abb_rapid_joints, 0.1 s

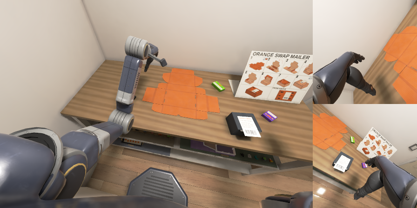R joints 95 74 -43 99 82 -101 -7, 354 -493 302, 0 0 -100, 100 0 0, 96, tips 15 -12 123, 21 106 124, 4 106 125, -13 107 122, -28 104 102. L joints 0 52 -9 88 -1 -84 -11, 654 158 257, 35 21 -91, -91 28 -29, 96, tips 15 12 123, 21 -106 124, 4 -106 125, -13 -107 122, -28 -104 102. Torso joints 560. Base. Head 12 53. Camera 106 13 613, 59 12 -80, 20 -98 0
T_ROB_R: MoveAbsJ [95.5,74.4,-42.8,98.7,82.3,-101.1,-6.6], vmax, fine, tool0;
T_ROB_R: g_MoveTo 96.0;
T_ROB_R: Set_thumb [14.9,-12.0,123.1];
T_ROB_R: Set_index [21.1,105.7,124.2];
T_ROB_R: Set_middle [3.9,106.3,125.3];
T_ROB_R: Set_ring [-12.6,106.7,121.6];
T_ROB_R: Set_little [-28.2,104.4,102.2];
T_ROB_L: MoveAbsJ [-0.5,51.6,-9.3,88.4,-1.2,-83.6,-11.0], vmax, fine, tool0;
T_ROB_L: g_MoveTo 96.0;
T_ROB_L: Set_thumb [15.1,12.0,123.1];
T_ROB_L: Set_index [21.1,-105.7,124.2];
T_ROB_L: Set_middle [4.0,-106.2,125.3];
T_ROB_L: Set_ring [-12.5,-106.9,121.6];
T_ROB_L: Set_little [-28.1,-104.4,102.2];
Set_torso [560.1];
Set_base [0.0,0.0,0.0];
Set_head [11.6,52.8];

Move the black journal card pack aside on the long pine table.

T_ROB_R: MoveAbsJ [95.5,74.3,-42.8,98.8,82.2,-101.0,-6.6], vmax, fine, tool0;
T_ROB_L: MoveAbsJ [9.8,49.0,-15.9,87.4,7.7,-82.2,-12.7], vmax, fine, tool0;
